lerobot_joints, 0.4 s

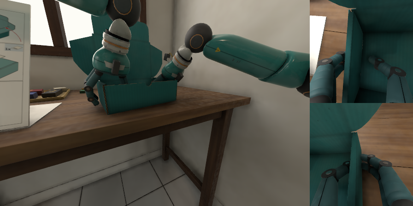R joints 65 61 -22 119 -134 75 -50, 613 -194 33, 68 24 -70, 28 -96 -5, 4, tips 0 -17 143, 12 4 146, -12 4 145. L joints 131 35 -91 99 -99 93 16, 523 17 25, 34 28 -90, 27 -94 -19, 37, tips 0 26 144, 12 -28 147, -12 -28 147. Torso joints 333. Base. Head -18 16. Camera 177 -29 101, 91 -30 -27, -31 -95 0
{"right_j1.pos": 64.6, "right_j2.pos": 60.8, "right_j3.pos": -22.2, "right_j4.pos": 119.0, "right_j5.pos": -134.0, "right_j6.pos": 75.0, "right_j7.pos": -49.7, "right_grip.pos": 3, "right_thumb_x.pos": 0.0, "right_thumb_y.pos": -17.0, "right_thumb_z.pos": 143.5, "right_index_x.pos": 11.5, "right_index_y.pos": 3.7, "right_index_z.pos": 145.7, "right_middle_x.pos": -11.5, "right_middle_y.pos": 4.2, "right_middle_z.pos": 144.6, "left_j1.pos": 130.5, "left_j2.pos": 35.5, "left_j3.pos": -90.8, "left_j4.pos": 99.3, "left_j5.pos": -99.0, "left_j6.pos": 92.9, "left_j7.pos": 15.6, "left_grip.pos": 29, "left_thumb_x.pos": 0.0, "left_thumb_y.pos": 26.2, "left_thumb_z.pos": 144.0, "left_index_x.pos": 11.5, "left_index_y.pos": -28.0, "left_index_z.pos": 146.9, "left_middle_x.pos": -11.5, "left_middle_y.pos": -28.0, "left_middle_z.pos": 147.0, "t1.pos": 333.1, "forward.pos": 0.0, "left.pos": 0.0, "turn_left.pos": 0.0, "pan.pos": -18.1, "tilt.pos": 16.0}

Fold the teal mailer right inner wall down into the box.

{"right_j1.pos": 64.8, "right_j2.pos": 60.0, "right_j3.pos": -23.2, "right_j4.pos": 120.4, "right_j5.pos": -137.3, "right_j6.pos": 75.9, "right_j7.pos": -47.5, "right_grip.pos": 0, "right_thumb_x.pos": 0.0, "right_thumb_y.pos": 6.6, "right_thumb_z.pos": 131.2, "right_index_x.pos": 11.5, "right_index_y.pos": -20.3, "right_index_z.pos": 130.8, "right_middle_x.pos": -11.5, "right_middle_y.pos": -18.8, "right_middle_z.pos": 131.6, "left_j1.pos": 129.6, "left_j2.pos": 34.5, "left_j3.pos": -91.9, "left_j4.pos": 98.3, "left_j5.pos": -99.3, "left_j6.pos": 92.6, "left_j7.pos": 15.1, "left_grip.pos": 46, "left_thumb_x.pos": 0.0, "left_thumb_y.pos": 46.5, "left_thumb_z.pos": 148.1, "left_index_x.pos": 11.5, "left_index_y.pos": -27.8, "left_index_z.pos": 146.9, "left_middle_x.pos": -11.5, "left_middle_y.pos": -28.7, "left_middle_z.pos": 147.1, "t1.pos": 332.7, "forward.pos": 0.0, "left.pos": 0.1, "turn_left.pos": 0.0, "pan.pos": -18.1, "tilt.pos": 16.0}
